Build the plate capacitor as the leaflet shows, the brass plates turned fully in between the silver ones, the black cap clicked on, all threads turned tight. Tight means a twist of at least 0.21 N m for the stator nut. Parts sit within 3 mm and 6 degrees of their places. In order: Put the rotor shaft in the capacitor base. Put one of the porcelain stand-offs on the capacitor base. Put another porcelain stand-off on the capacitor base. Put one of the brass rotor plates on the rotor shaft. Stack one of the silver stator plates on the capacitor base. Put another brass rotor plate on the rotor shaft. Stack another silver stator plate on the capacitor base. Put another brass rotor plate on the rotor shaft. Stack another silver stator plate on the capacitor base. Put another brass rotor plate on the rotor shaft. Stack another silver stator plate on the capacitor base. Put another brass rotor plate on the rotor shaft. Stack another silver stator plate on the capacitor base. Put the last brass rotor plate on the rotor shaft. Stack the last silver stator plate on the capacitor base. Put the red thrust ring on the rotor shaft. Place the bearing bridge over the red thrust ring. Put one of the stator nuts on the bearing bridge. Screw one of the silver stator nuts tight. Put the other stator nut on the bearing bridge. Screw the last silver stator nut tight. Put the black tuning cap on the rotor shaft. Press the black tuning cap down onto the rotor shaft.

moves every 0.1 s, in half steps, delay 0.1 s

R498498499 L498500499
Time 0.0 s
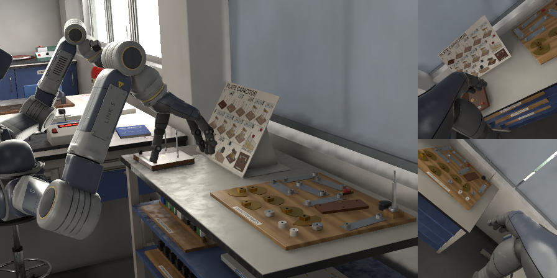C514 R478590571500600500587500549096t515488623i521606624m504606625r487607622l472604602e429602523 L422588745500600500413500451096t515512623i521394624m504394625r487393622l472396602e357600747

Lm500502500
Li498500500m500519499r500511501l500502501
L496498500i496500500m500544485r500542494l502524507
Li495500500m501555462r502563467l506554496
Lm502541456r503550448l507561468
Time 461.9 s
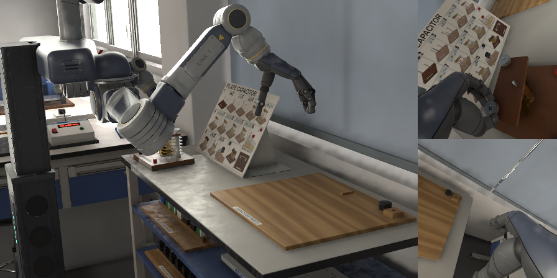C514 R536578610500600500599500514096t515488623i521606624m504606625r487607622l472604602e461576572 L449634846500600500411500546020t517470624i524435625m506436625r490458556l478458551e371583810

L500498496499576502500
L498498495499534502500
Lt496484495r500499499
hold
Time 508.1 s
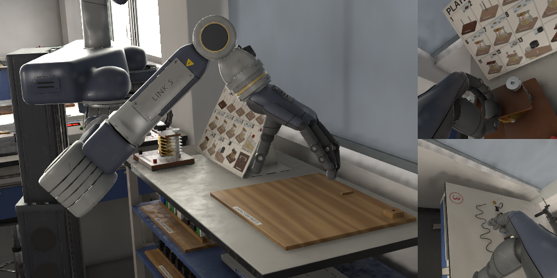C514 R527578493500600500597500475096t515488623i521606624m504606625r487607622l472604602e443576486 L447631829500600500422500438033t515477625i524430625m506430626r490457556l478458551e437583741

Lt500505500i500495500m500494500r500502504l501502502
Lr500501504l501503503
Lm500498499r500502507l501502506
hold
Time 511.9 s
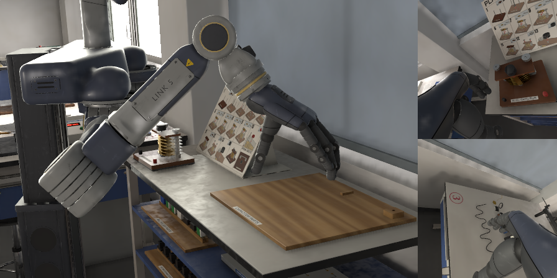C514 R527578493500600500597500475096t515488623i521606624m504606625r487607622l472604602e443576486 L414608817500600500436500423060t515491625i524416625m506416625r490459565l478461559e429586739

hold
hold
hold
hold
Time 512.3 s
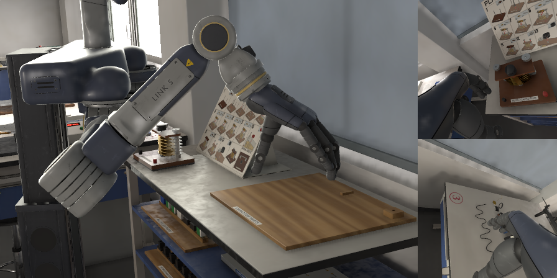C514 R527578493500600500597500476096t515488623i521606624m504606625r487607622l472604602e443576486 L414608817500600500436500423060t515491625i524416625m506416625r490459565l478461559e429586739

done
